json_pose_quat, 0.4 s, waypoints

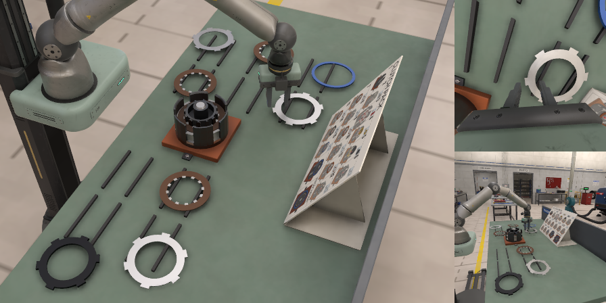R 635 167 43, 0 0 -100, 89 46 0, 38. Base. Camera 1011 -1057 1178, -28 63 -73, 92 39 -1
{"arm": {"position": [0.635, 0.167, 0.043], "rotation": [0.000, 0.519, 0.855, 0.000], "gripper": 0.038}, "base": [0.000, 0.000, 0.000]}

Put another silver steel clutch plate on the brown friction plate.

{"arm": {"position": [0.635, 0.167, 0.021], "rotation": [0.001, 0.519, 0.855, 0.001]}}
